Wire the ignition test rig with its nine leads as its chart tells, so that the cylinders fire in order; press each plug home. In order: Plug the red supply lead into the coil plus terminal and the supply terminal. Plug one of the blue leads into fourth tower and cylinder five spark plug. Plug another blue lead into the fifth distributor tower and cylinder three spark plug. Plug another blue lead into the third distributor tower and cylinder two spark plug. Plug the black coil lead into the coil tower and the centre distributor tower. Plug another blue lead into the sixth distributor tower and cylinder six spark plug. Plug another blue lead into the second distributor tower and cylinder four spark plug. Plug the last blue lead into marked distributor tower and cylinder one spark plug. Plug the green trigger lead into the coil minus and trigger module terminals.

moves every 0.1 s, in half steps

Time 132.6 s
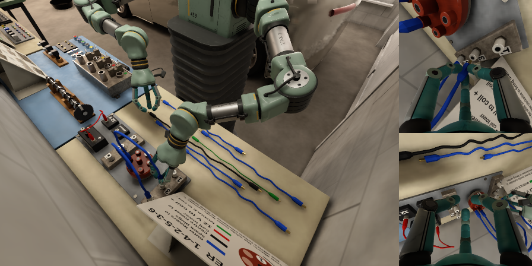C554 R453632381512588455522453414025t500480647i518510646m482510646e398571456 L472645311462586466563551558011t500513645i512492645m488492646e562573339

R496502525500482500500 L495504497t497486492
R500498509 Lt497486492
Lt497486492
Lt497486492
Lt497486492
L500498504498504499500t497486492
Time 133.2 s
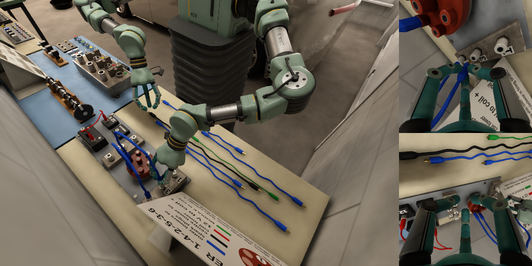C554 R453633382514588455526453416025t500480647i518510646m482510646e396571459 L471646311461585466563552558011t500513645i512492645m488492646e561574339

L502502505494512495500t497486492
L503506506492516494500t497486493
L504508505t497486493i467515474
L503510504497506496500t497486492
L503510504t497486492
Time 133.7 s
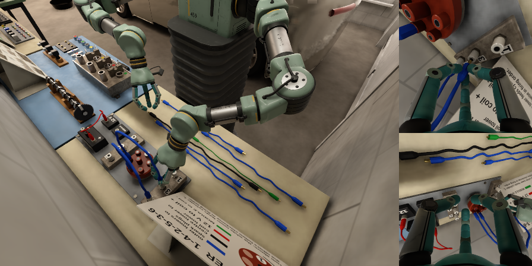C554 R453633383514588455526453416025t500480647i518510646m482510646e396571459 L472648311461586466568552552011t500513645i512492645m488492646e561574340

L500510504t497486492
L500510504t497486492
L500510504t497486492
Lt497486492m530506482
L501504503t497486492
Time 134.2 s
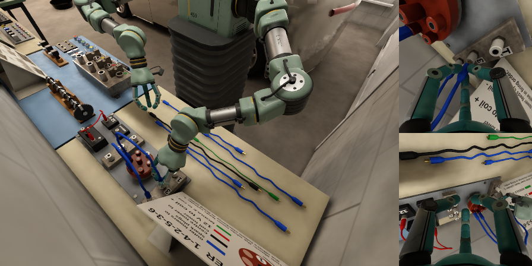C554 R453633383514588455526453416025t500480647i518510646m482510646e396571459 L472650311461586466568552551011t500512645i511491645m488492646e561576340

Lt497487492
Lt497487492
Lt497487493
Lt497487493i468515474
L500504504t497486492i467516473m532507480
